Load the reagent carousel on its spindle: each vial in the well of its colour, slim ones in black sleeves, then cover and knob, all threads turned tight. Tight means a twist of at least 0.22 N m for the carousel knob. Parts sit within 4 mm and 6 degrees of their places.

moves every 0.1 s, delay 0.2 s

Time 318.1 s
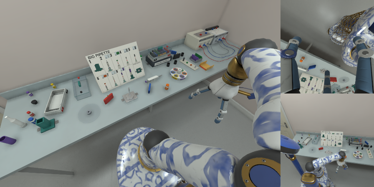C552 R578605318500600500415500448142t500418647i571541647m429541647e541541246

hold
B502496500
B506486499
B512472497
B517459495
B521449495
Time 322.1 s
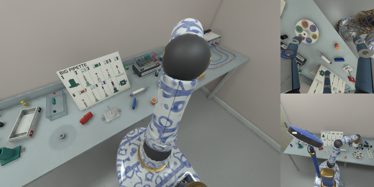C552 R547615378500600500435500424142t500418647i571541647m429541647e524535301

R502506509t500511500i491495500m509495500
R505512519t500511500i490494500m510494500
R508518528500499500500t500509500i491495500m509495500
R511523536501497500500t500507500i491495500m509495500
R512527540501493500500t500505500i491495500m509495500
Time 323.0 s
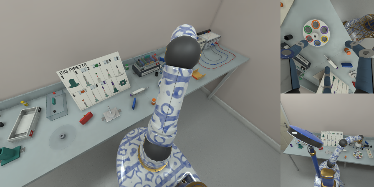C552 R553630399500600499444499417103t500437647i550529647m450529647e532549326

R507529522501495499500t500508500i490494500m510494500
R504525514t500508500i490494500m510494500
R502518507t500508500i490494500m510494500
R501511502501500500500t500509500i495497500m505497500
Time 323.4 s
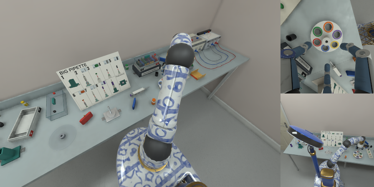C552 R557643411500600499452499412078t500447647i538522647m462522647e535558336

R500506501t500512499i496498499m504498499
R500503500t500512499
Rt500508498i487493496m513493496
Rt500501500i499499500m501499500
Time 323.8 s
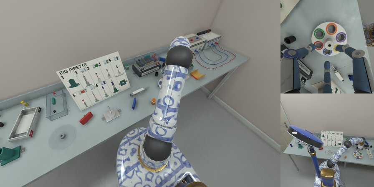C552 R557647412500600500452500412058t500460647i531518647m469518647e536560337

Rt500504499i496498499m504498499
Rt500501501i505503502m495503502
hold
hold
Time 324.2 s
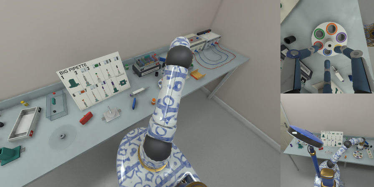C552 R557648412500600500452500412046t500466646i526515645m474515645e536560337

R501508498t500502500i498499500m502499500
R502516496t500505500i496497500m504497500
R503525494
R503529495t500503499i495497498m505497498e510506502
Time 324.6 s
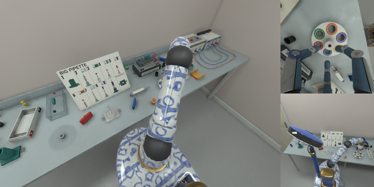C552 R557650411500600500452500412049t500467646i528516647m472516647e536560337

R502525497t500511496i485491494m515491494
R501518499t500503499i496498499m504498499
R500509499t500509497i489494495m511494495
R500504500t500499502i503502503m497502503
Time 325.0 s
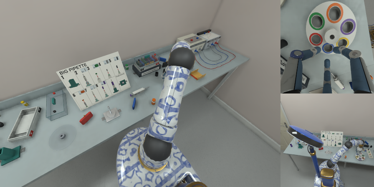C552 R558660410500600500452500412027t500476644i517510644m483510644e539562339

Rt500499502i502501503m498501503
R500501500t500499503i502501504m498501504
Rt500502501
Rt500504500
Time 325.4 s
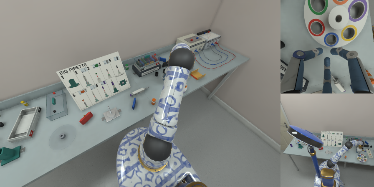C552 R558662410500600500452500412027t500477646i518510646m482510646e539563339

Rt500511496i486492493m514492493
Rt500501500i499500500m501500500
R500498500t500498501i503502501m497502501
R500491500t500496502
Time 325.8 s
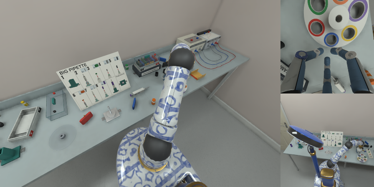C552 R558662410500600500452500412011t500485645i511506644m489506644e539563339

R501483499t500496501i505503501m495503501
R507476498500504500500t500492500i508505500m492505500
R513473497500509500500t500487500i512507500m488507500
R516477497500514500500t500489500i511506500m489506500
